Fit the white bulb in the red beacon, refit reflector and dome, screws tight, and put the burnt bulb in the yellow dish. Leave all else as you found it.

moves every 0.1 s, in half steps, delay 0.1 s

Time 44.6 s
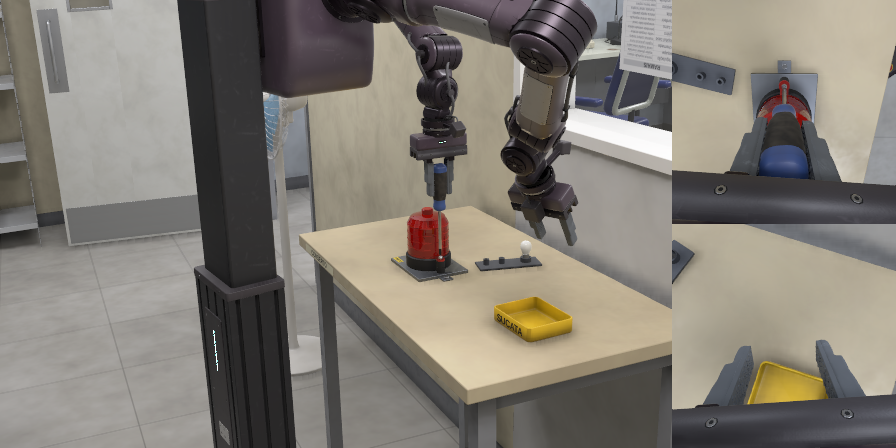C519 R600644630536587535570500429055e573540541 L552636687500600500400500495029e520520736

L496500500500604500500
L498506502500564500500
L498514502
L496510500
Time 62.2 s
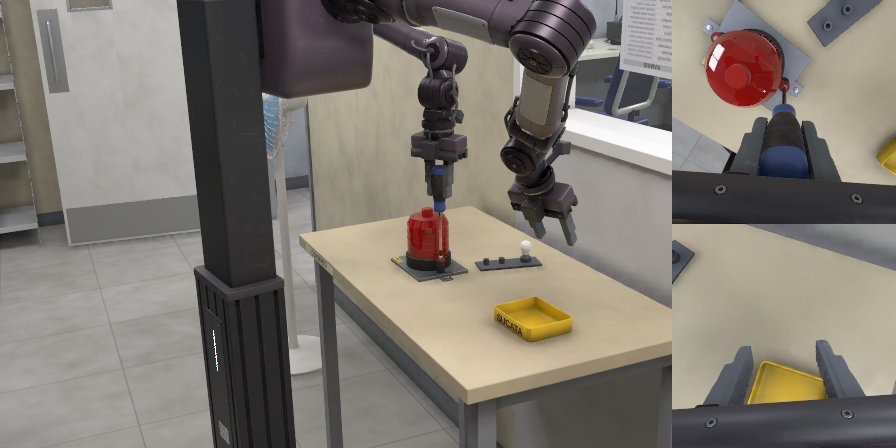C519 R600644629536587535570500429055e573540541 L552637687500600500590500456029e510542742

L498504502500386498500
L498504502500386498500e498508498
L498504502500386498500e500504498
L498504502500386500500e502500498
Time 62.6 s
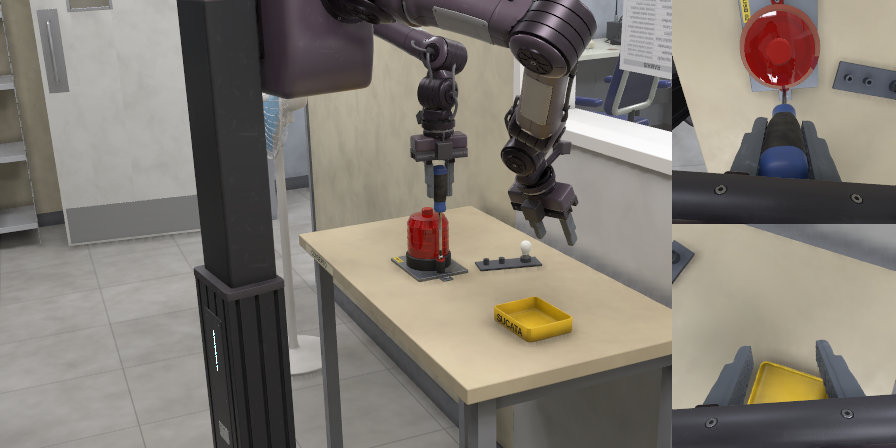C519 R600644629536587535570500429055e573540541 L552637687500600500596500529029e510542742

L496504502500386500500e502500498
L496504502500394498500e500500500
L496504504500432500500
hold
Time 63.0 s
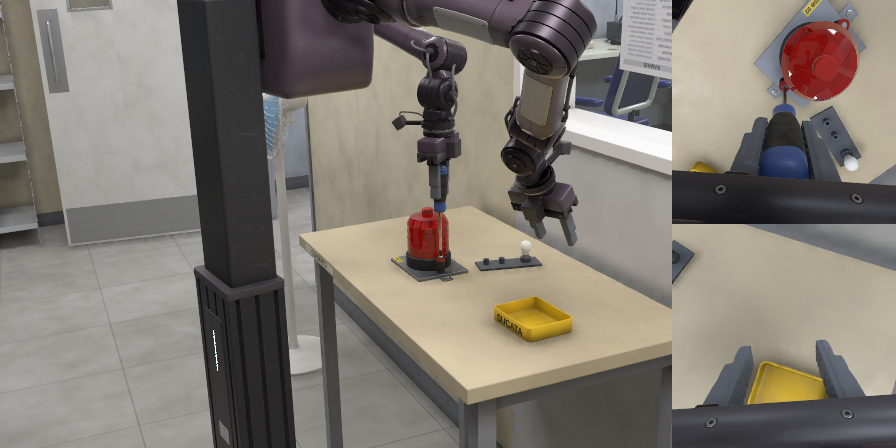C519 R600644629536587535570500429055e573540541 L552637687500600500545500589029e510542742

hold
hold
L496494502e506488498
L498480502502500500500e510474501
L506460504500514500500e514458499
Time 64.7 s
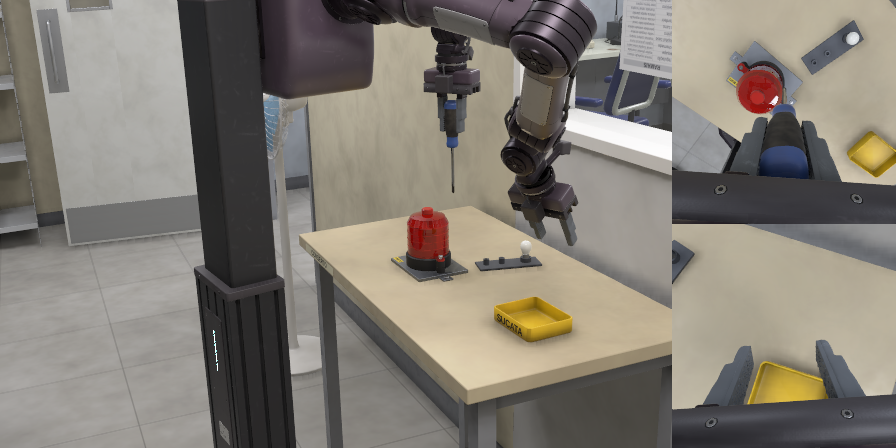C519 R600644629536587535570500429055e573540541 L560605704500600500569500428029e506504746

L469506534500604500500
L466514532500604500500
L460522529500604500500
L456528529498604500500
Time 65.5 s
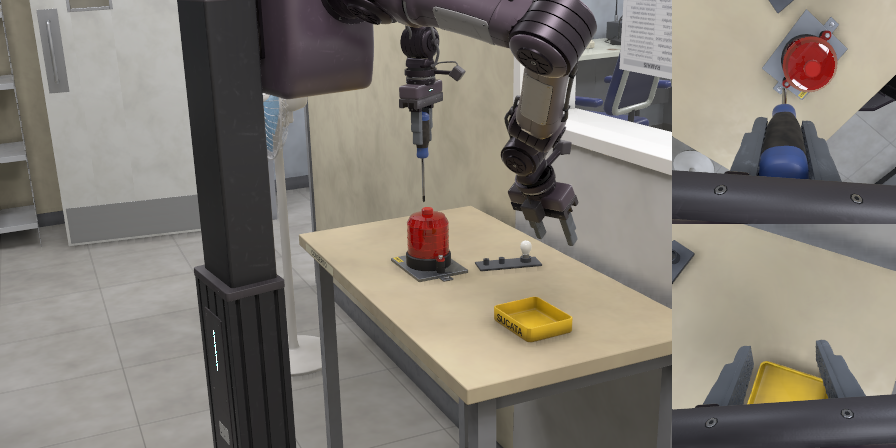C519 R600644629536587535570500429055e573540541 L542617716500600500427500432029e491510756

L445554516500578500500e460552521
L459540509500554500500e473538512
L476524502500530500500e479528508
L488510499500514500500e492516503
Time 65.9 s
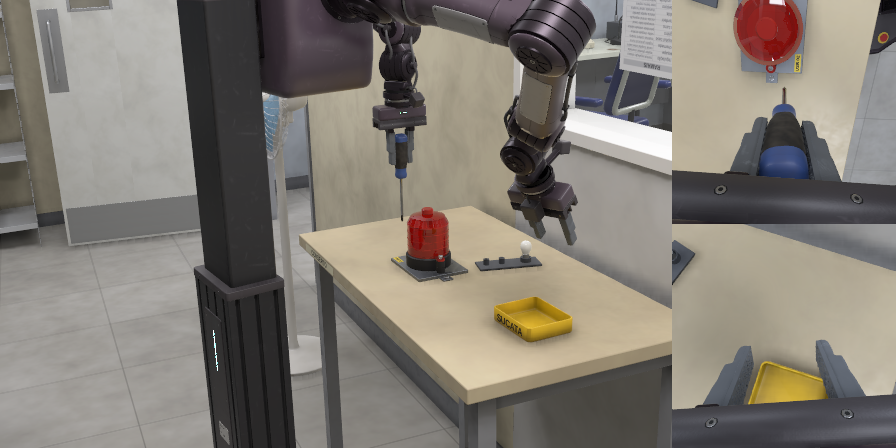C519 R600644630536587535570500429055e573540541 L532627719500600500403500476029e483520759

Le500504500
hold
hold
L506494496
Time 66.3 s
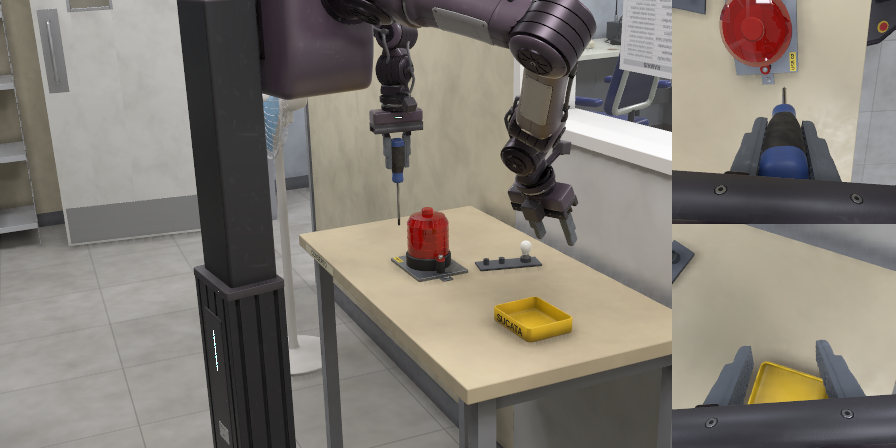C519 R600644630536587535570500429055e573540541 L532628719500600500402500479029e483520759

L517492493
L533500490
L543512487
L533526488
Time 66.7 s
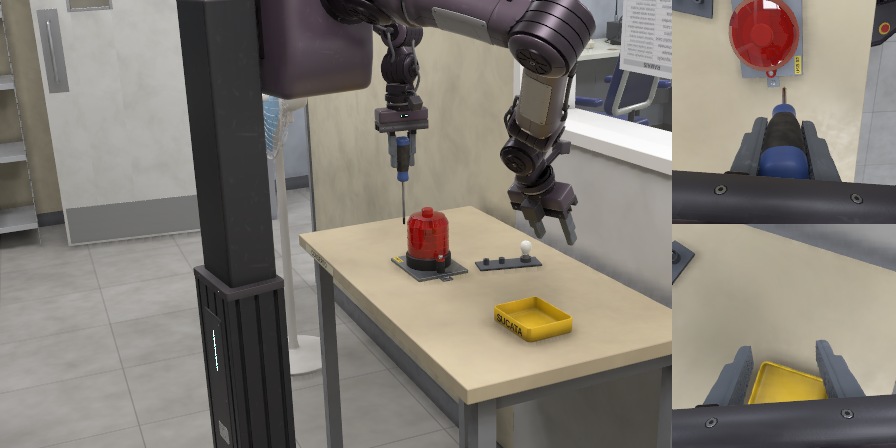C519 R600644630536587535570500429055e573540541 L536628718500600500402500479029e487520758

L519534493500502498500
L504530498
L496518500
L496508500
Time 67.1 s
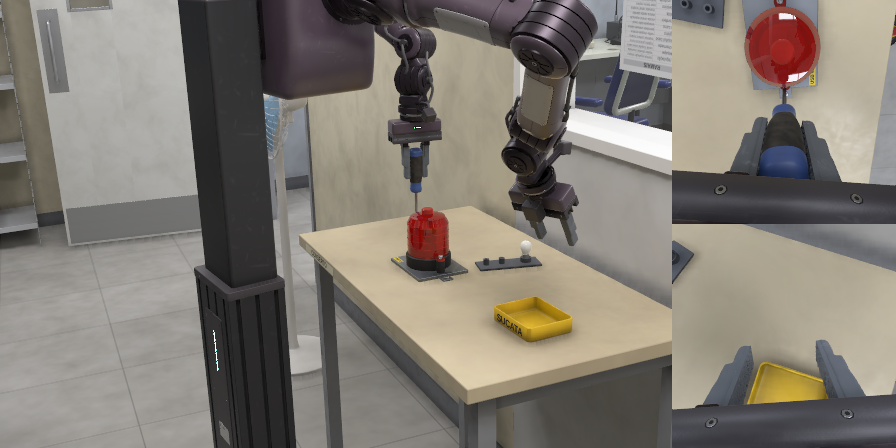C519 R600644630536587535570500429055e573540540 L541634716500600500402500480029e493524756

hold
hold
hold
L498502500
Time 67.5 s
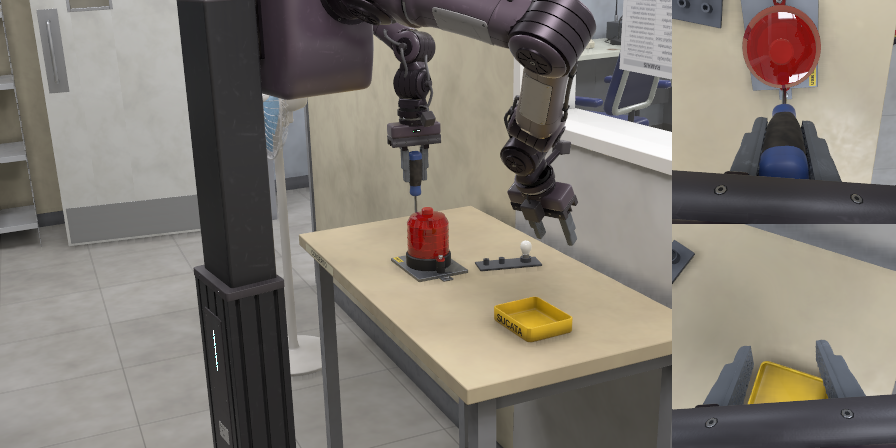C519 R600644630536587535570500429055e573540540 L541636716500600500402500480029e494525756

L496506500
L496510502
L496512502500492500500
L498508500500452500500
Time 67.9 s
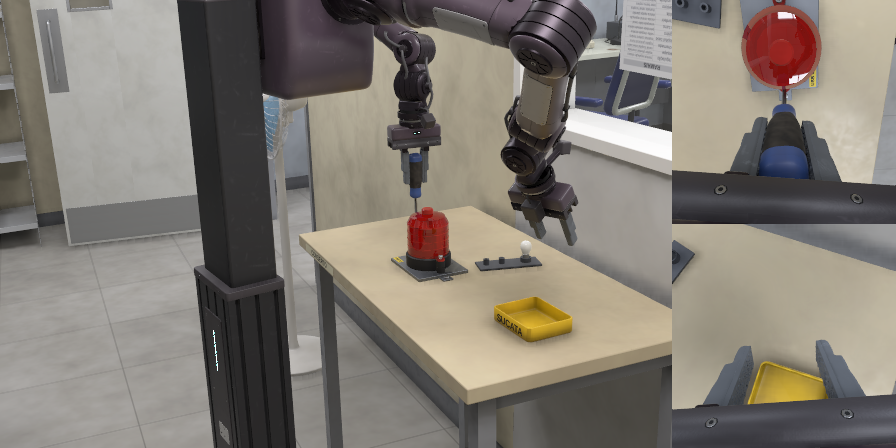C519 R600644630536587535570500429055e573540540 L541638716500600500402500479029e494526755

L498504500500410500500
L498504502500392498500
L496504502500388498500
L496504502500386498500e490520501
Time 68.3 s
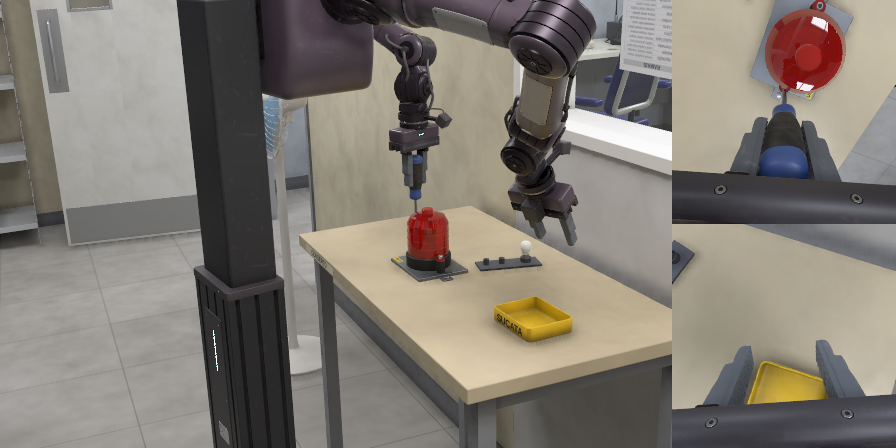C519 R600644629536587535570500429055e573540541 L541638716500600500436500424029e491531756

L498504502500386498500
L498504500500388500500
L498504500500388500500
L498504500500386498500
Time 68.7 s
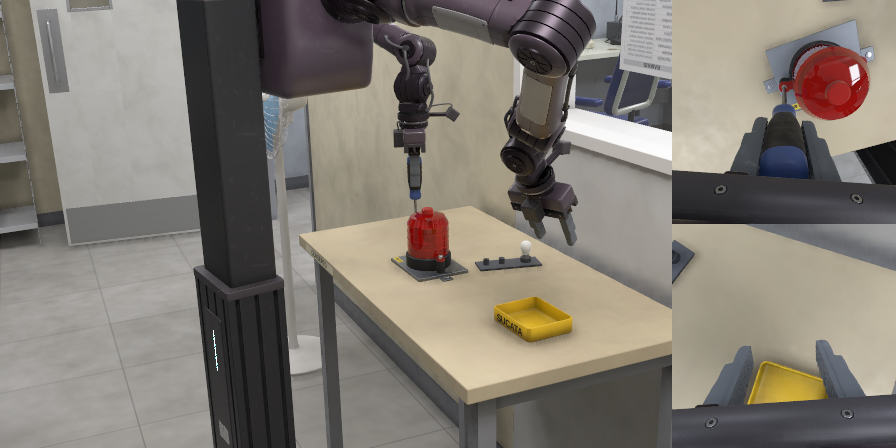C519 R600644629536587535570500429055e573540541 L541638716499600500516500401029e489535756

L496504500500386498500e490520499
L498504502500388498500
L498504502500388498500
L498504500500386498500
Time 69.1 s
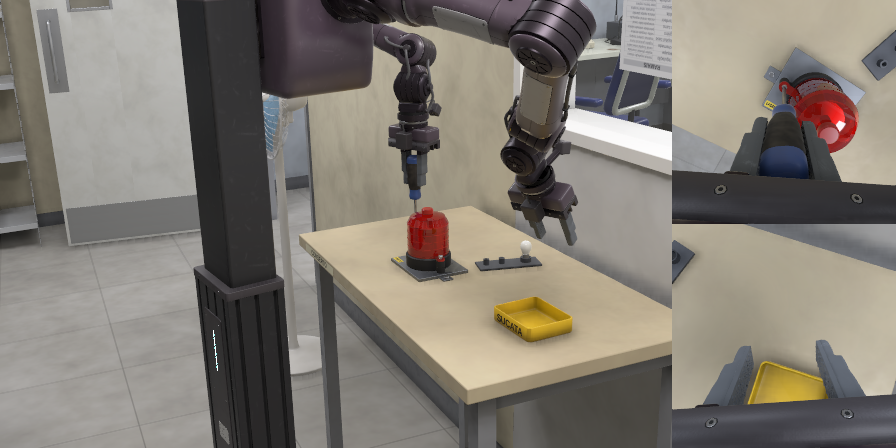C519 R600644629536587535570500429055e573540541 L541638716500600500579500438029e487538756

L498504500500386498500e494516498
L498504500500388500500
L498504502500388500500
L498504502500386500500
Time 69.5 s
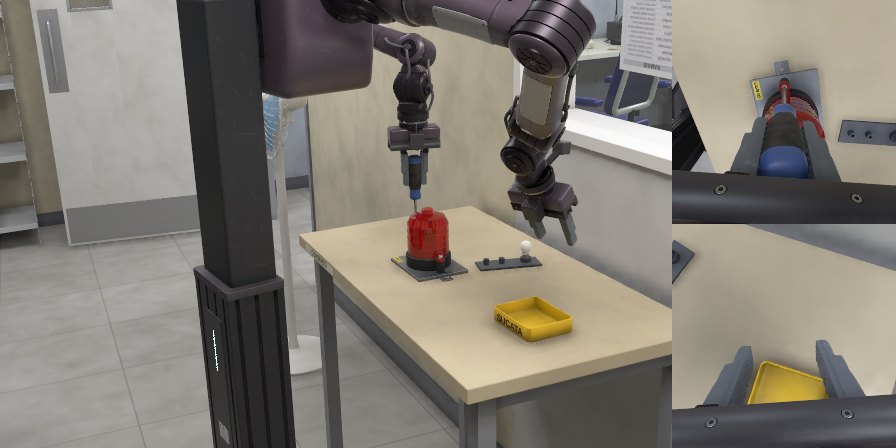C519 R600644629536587535570500429055e573540541 L541638716500600500596500529029e485543756

L498504502500386498500
L498504500500388498500e500506498
L498504502500388500500e506494500
L498504502500386500500
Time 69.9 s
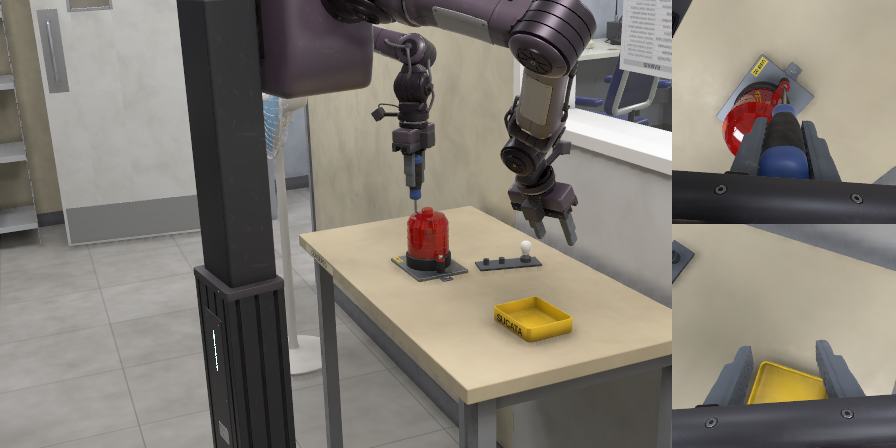C519 R600644629536587535570500429055e573540541 L541638716500600500540500592029e484545756

L498502500500394500500e500504498
L498494500500434500500
L496488500500486500500e508484503
L496488500500544498500e508478505
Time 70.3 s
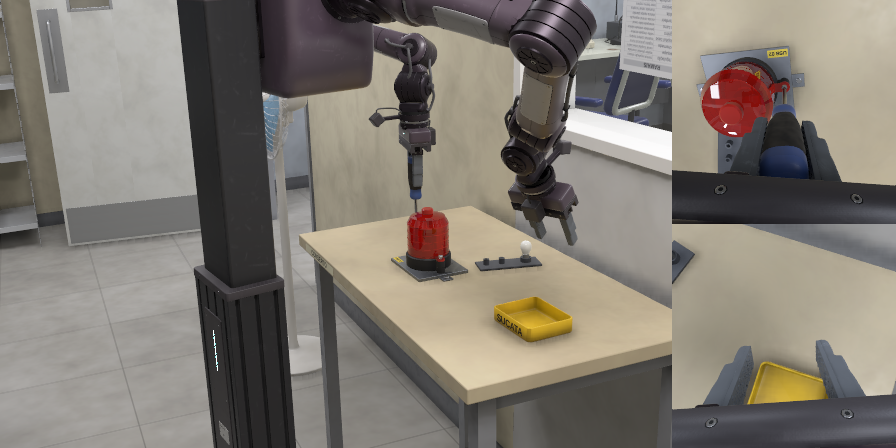C519 R600644630536587535570500429055e573540541 L541637716500600500481500598029e484545756

L498492500500590498500e510480503
L498496500500608500500e510484501
L496498500500610500500
L496500500500610500500
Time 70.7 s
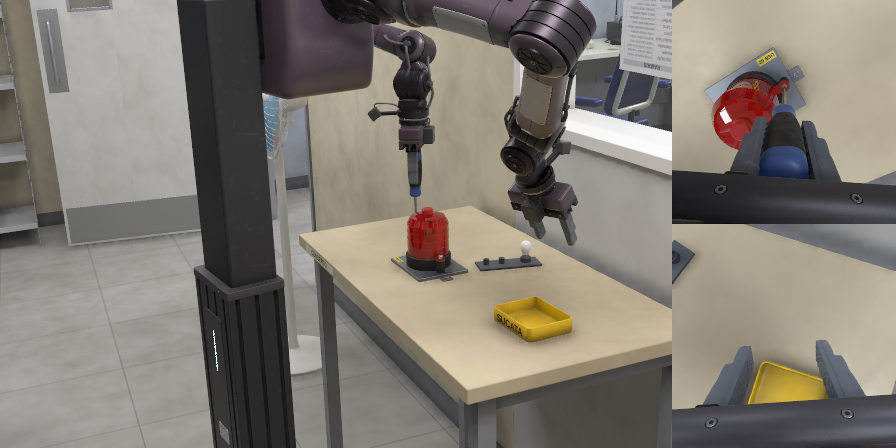C519 R600644630536587535570500429055e573540541 L541636716500600500546500589029e486540757

L498498500500612500500e514484499
L498498502500612500500
L498498500500610500500
L496498500500612500500e514478499
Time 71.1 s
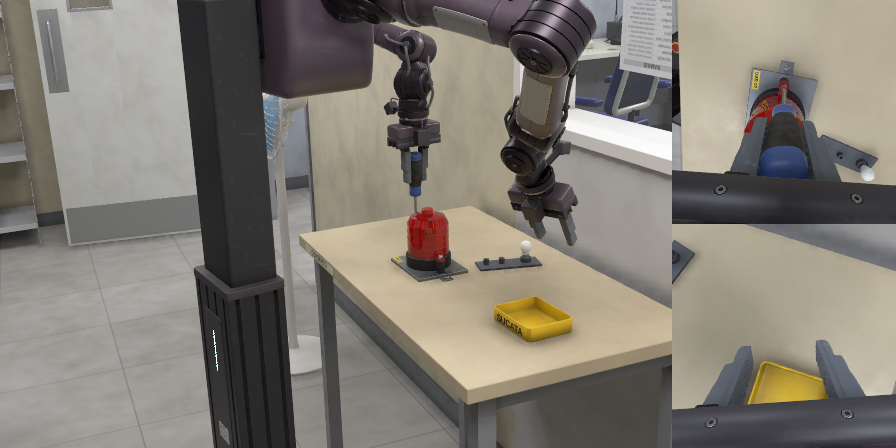C519 R600644630536587535570500429055e573540541 L541636716500600500594500534029e487537757

L498498500500612498500
L498498500500612498500
L496498500500612500500
L498498500500610500500
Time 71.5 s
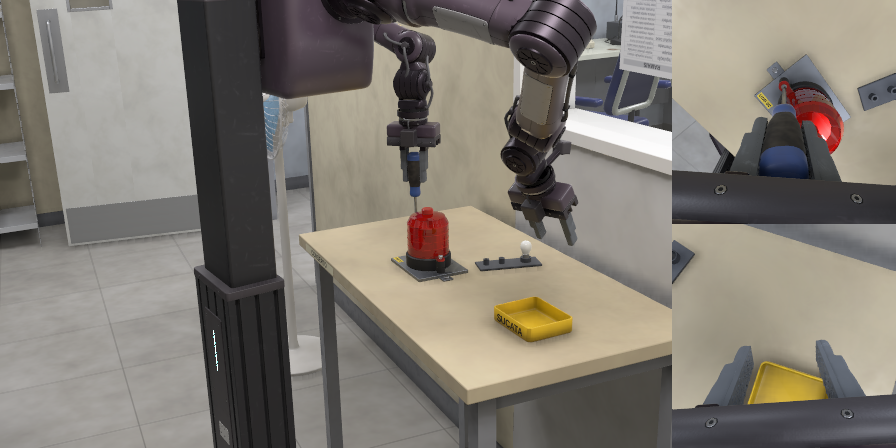C519 R600644630536587535570500429055e573540541 L541636716500600500581500442029e490532757

L498500502500610500500
L498498502500612500500
L498498500500612500500
L498498500500612500500
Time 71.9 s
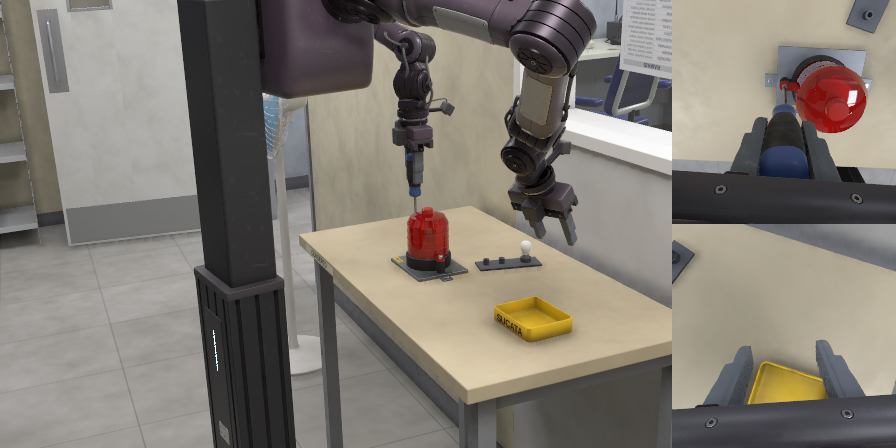C519 R600644630536587535570500429055e573540541 L541636716500600500510500400029e492529756

L498498500500610500500e516474495
L498498500500610500500
L498498500500612500500
Re502504504 L498500500500612500500e506496498
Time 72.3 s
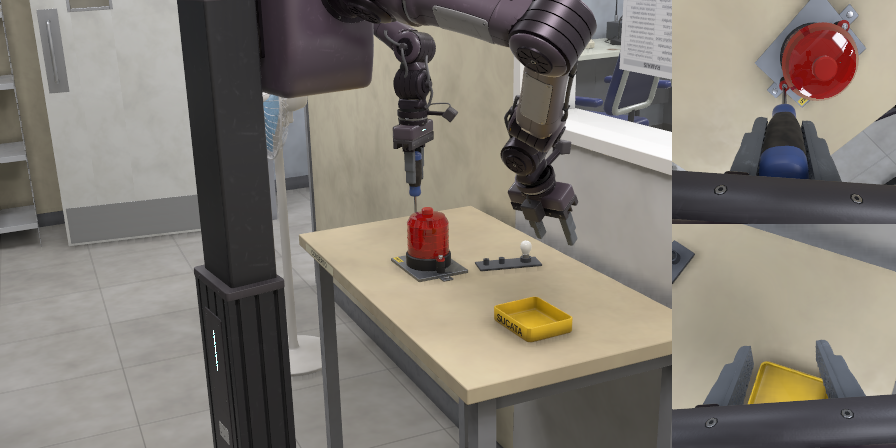C519 R600644630536587535570500429055e573540541 L541636716500600500440500420029e494525755

L498500500500604500500
L496508500500564500500
L498514500500522500500
hold
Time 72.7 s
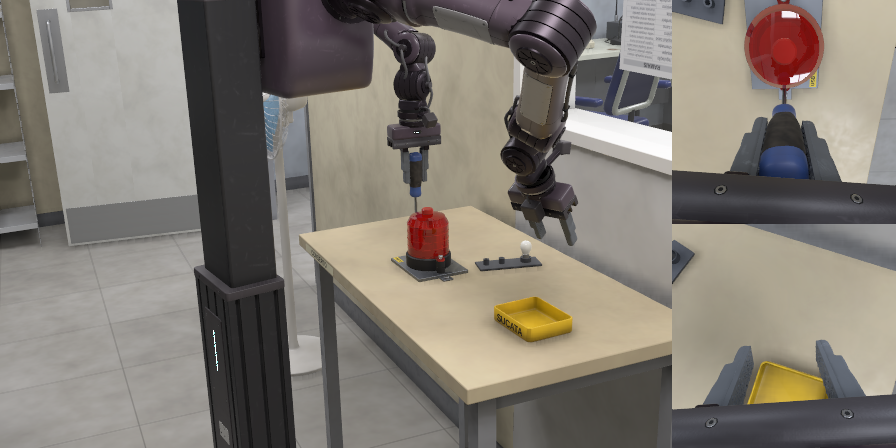C519 R600644630536587535570500429055e573540541 L541637716500600500402500478029e495523755

hold
hold
L498504502498452500500
L496504502498404500500
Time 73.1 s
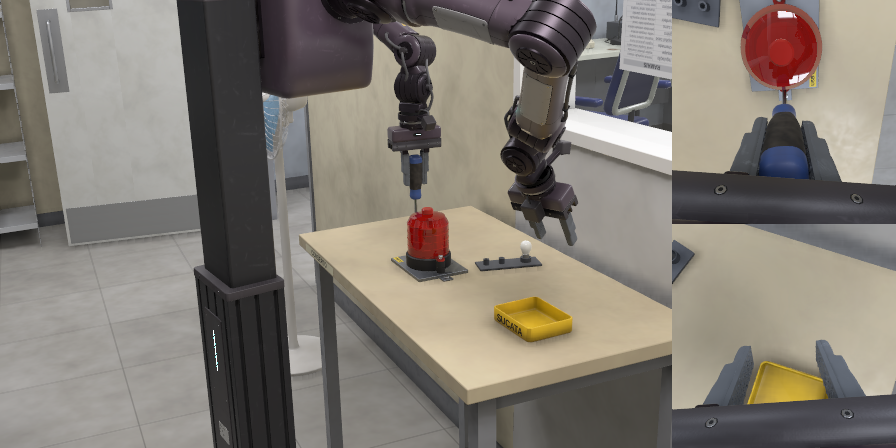C519 R600644629536587535570500429055e573540541 L541638716500600501403500475029e495525755

L496504500500388498500
L496504500500386498500
L496504500500386498500
L498504500500386498500
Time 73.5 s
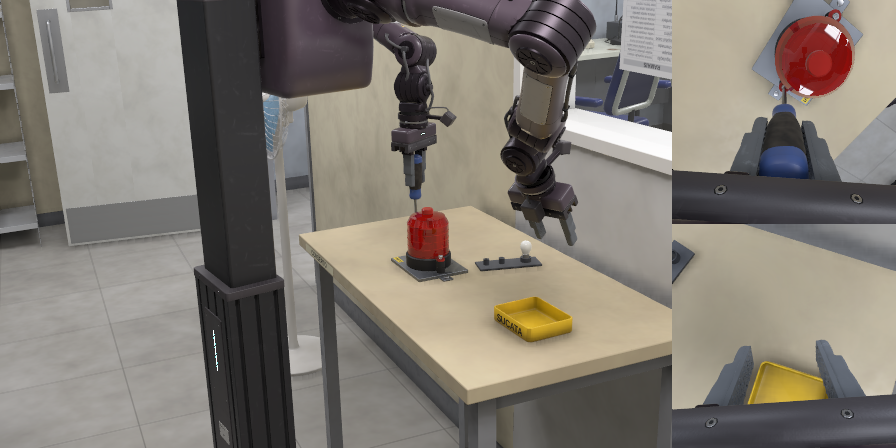C519 R600644630536587535570500429055e573540541 L541638716500600500453500411029e492531756

L498504502500386498500e488520503
L498504502500386498500
L498504500500386498500
L498504500500386498500
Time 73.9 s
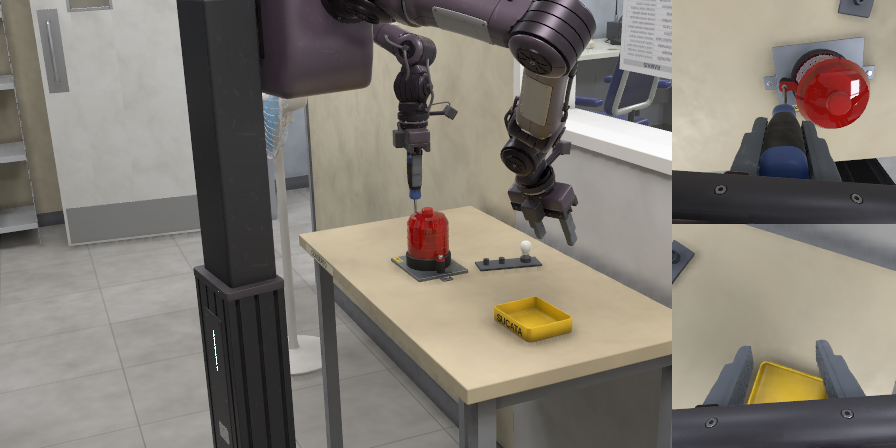C519 R600644629536587535570500429055e573540541 L541638716499600500536501407029e489535756

L498504502500384498500e490516501
L498504502500386498500
L498504502500386498500
L498504502500386498500
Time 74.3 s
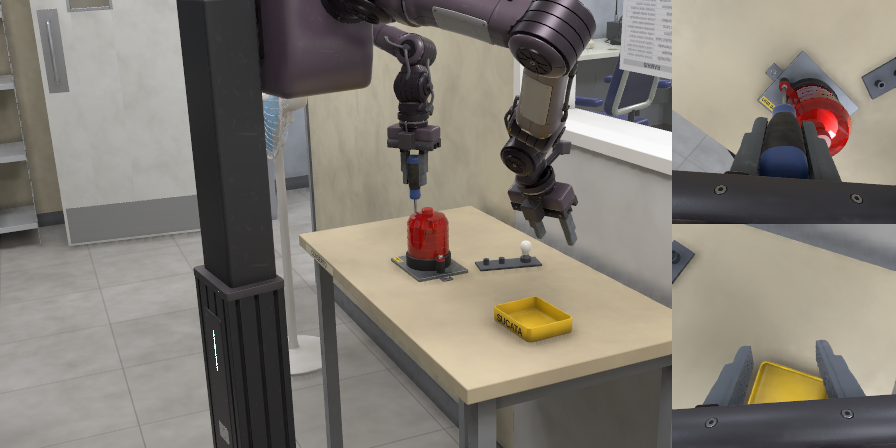C519 R600644630536587535570500429055e573540541 L541638716500600500590500456029e488538756

L498504502500386498500
L498504502500386500500
L498504502500386500500e496514498
L498504502500386498500
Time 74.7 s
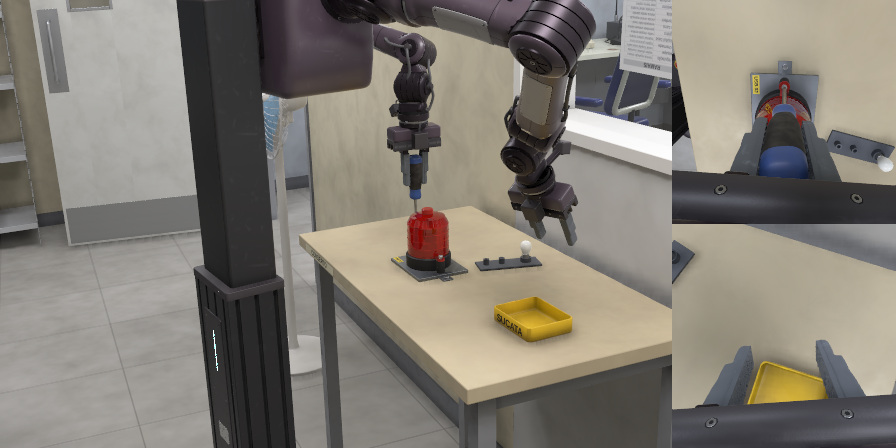C519 R600644629536587535570500429055e573540541 L541638716500600500592500539029e485542756

R498498500 L498504502500386498500
L498504502500386500500e498512496
L498504502500386500500e504498498
L496502500500394500500
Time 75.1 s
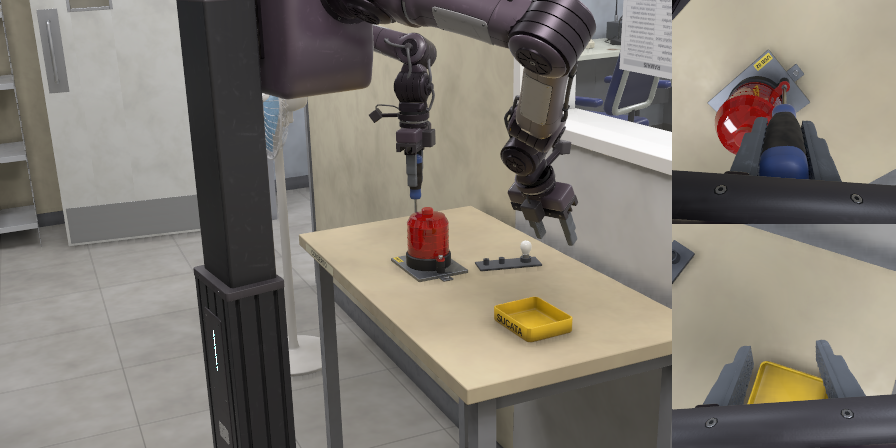C519 R600644629536587535570500429055e573540541 L541638716500600500530500595029e484545756

L496494500500432500500e502498500
L496488500500482500500e508480505
L496488502500542500500e512476503
L496492500500590500500e510478503
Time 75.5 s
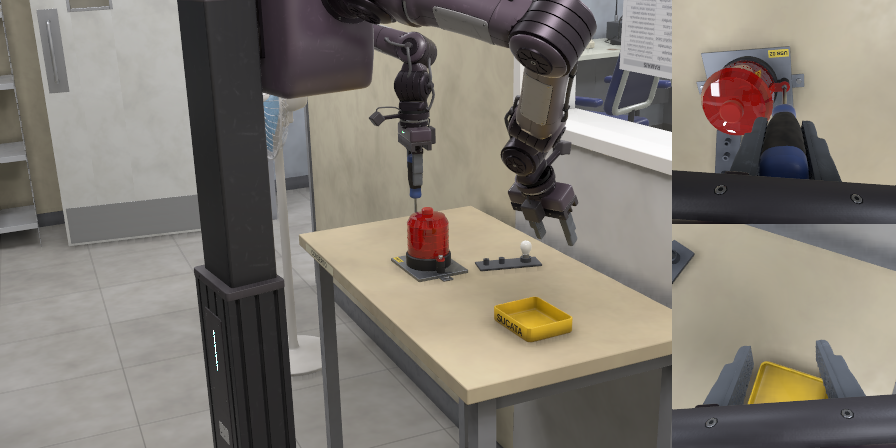C519 R600644630536587535570500429055e573540541 L541637716500600500482500598029e485543756

L496496500500608500500e512480501
L498498500500610500500
L498500500500612500500
L498500500500612500500
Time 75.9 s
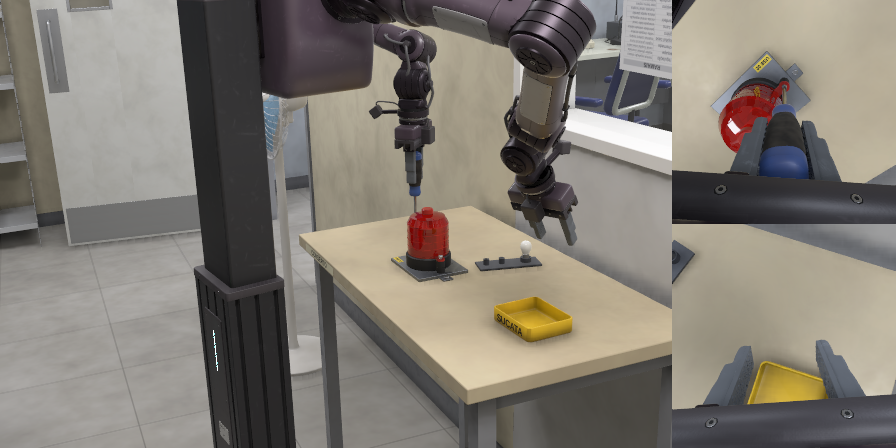C519 R600644629536587535570500429055e573540541 L541636716500600500563500578029e487538757

L498498500500612498500e512480499
L496498500500612500500
L498498500500612500500
L498498500500610500500
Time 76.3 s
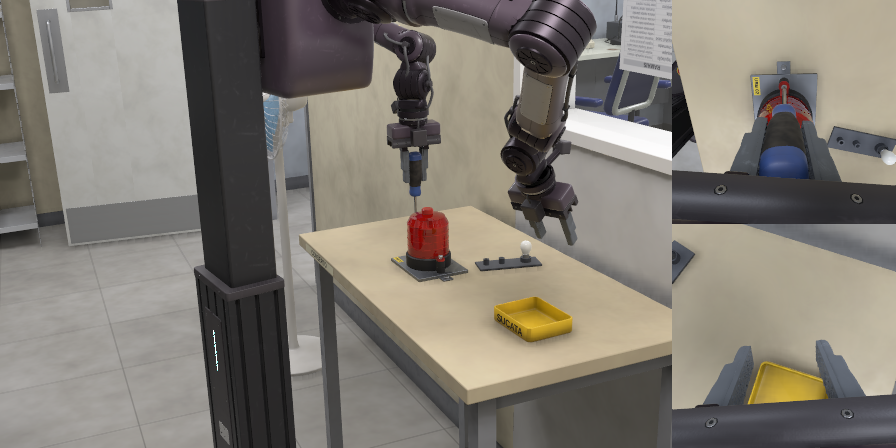C519 R600644630536587535570500429055e573540541 L541636716500600500600500502029e489534757

L498498500500610500500
L498498502500612500500
L496498502500612500500
L498498500498612500500
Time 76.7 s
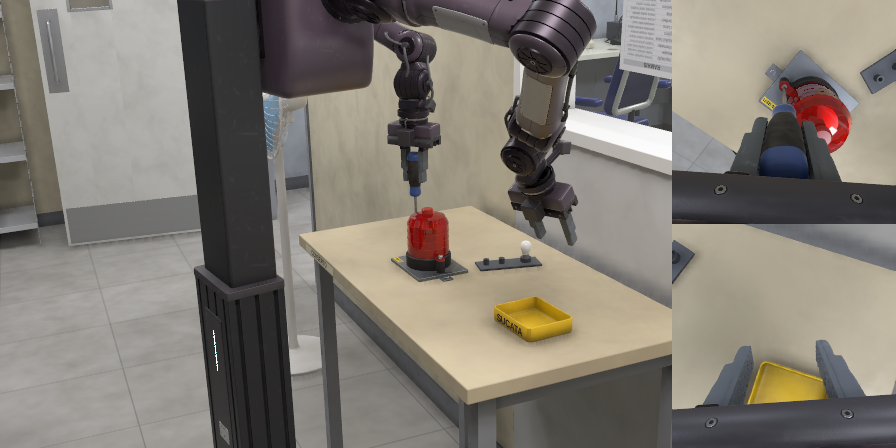C519 R600644630536587535570500429055e573540541 L541636716500600501568501426029e491531757

L498500500500612500500e514478497
L498498502500612500500
L498498500500612500500
L498498500500610500500
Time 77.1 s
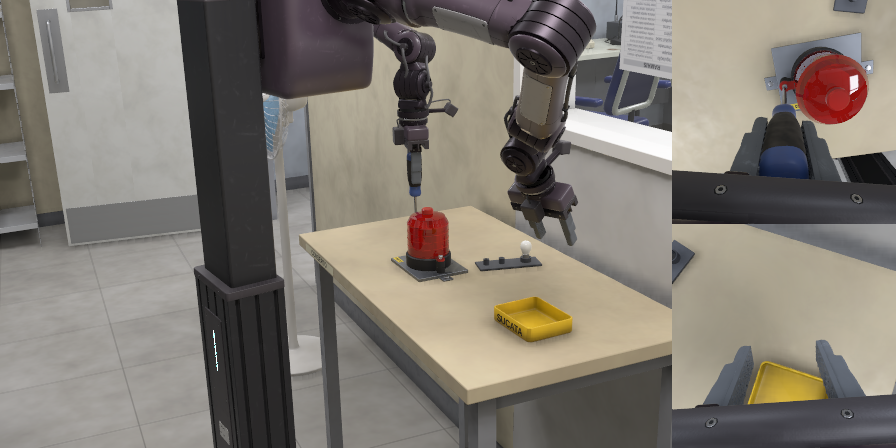C519 R600644630536587535570500429055e572540540 L541636716500600500488500401029e493526756

L498498500500610500500
L498498500498612500500e506488498
L496498500500612500500
L498500500500604500500e506496498
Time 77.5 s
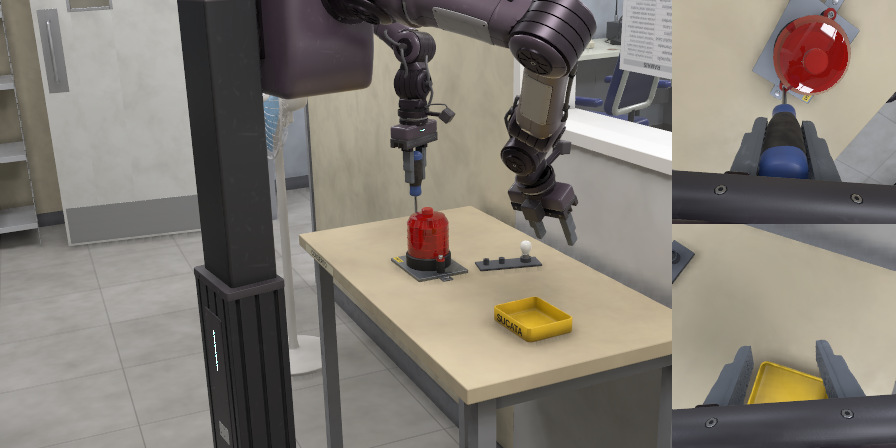C519 R600644629536587535570500429055e572540540 L541636716500600500424500435029e495523755

L500508500500564500500
L496516502500522500500
L496510500
hold
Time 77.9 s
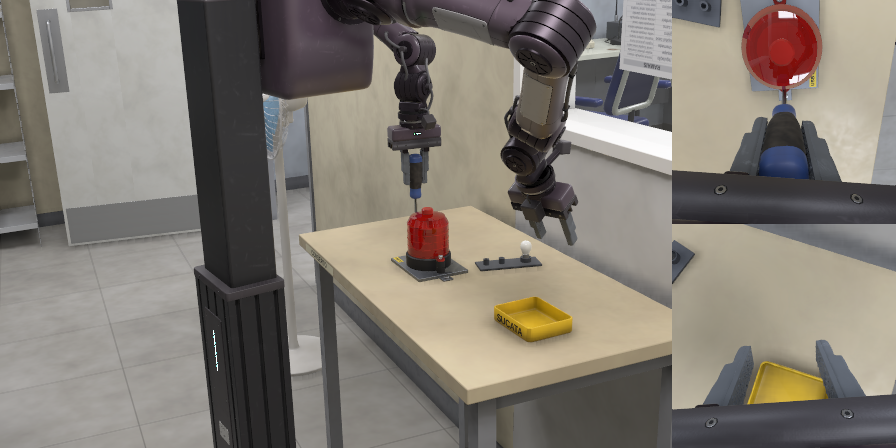C519 R600644629536587535570500429055e572540540 L541638716500600500402500480029e496524755

hold
L498504502500452500500
L498504502500404500500
L496504502500388498500
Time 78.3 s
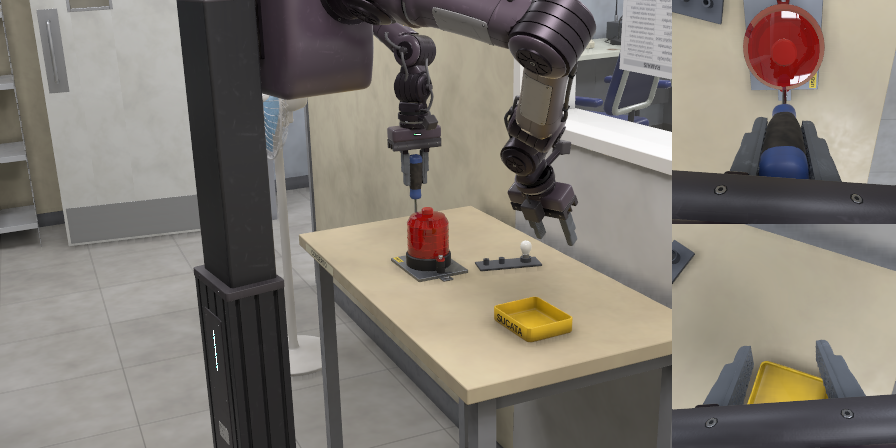C519 R600644629536587535570500429055e572540540 L541638716499600500410500457029e495526755

L496504502500386498500
L496504502500386498500
L496504500500386498500e490522501
L496504500500386498500
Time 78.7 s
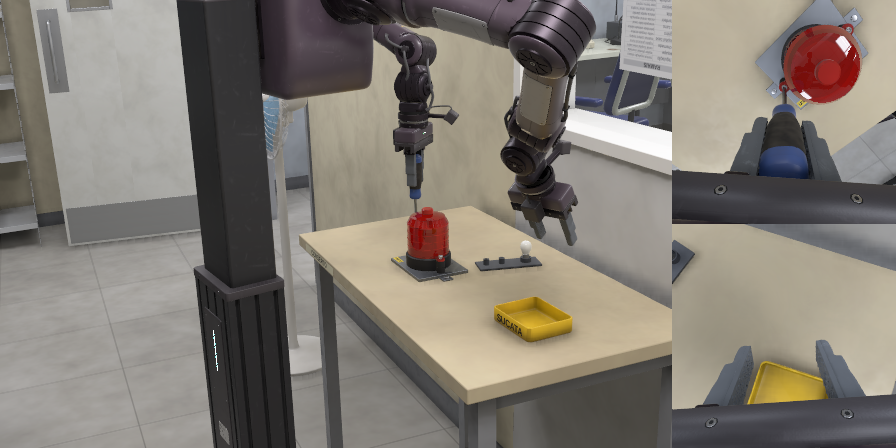C519 R600644629536587535570500429055e573540541 L541638716500600500473500404029e491531756

L498504500500386500500
L498504500500386500500
L498504502500386498500e490518501
L496504502500386498500
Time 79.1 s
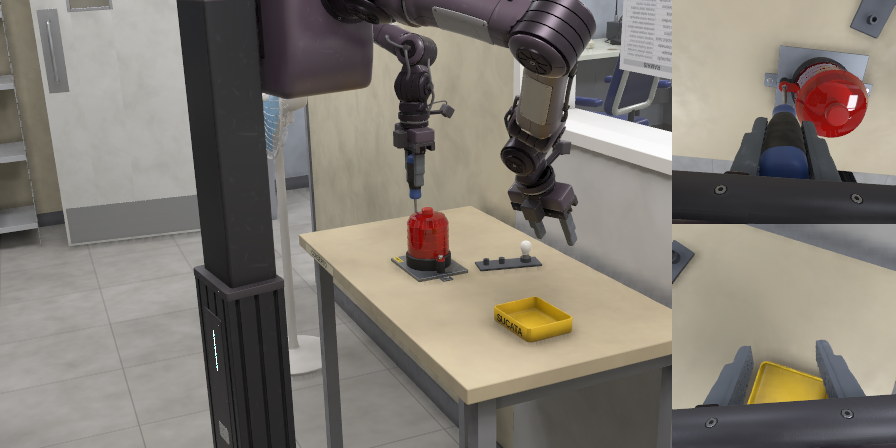C519 R600644629536587535570500429055e573540541 L541638716499600500555501416029e489536756

L498504500500386498500
L498504500500386498500
L498504502500384498500
L498504502500384498500e492518497
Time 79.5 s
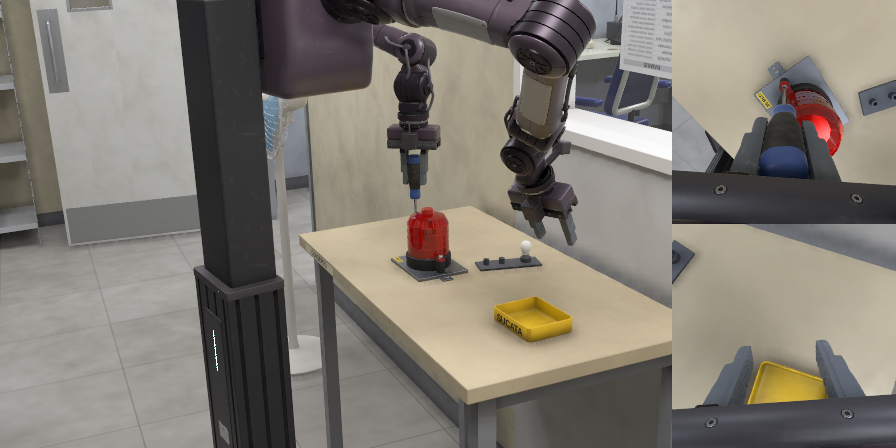C519 R600644629536587535570500429055e573540541 L541638716500600500599500487029e486540756

L498504502500386498500
L498504502500386500500
L498504502500386500500
L498504502500386498500e494514498
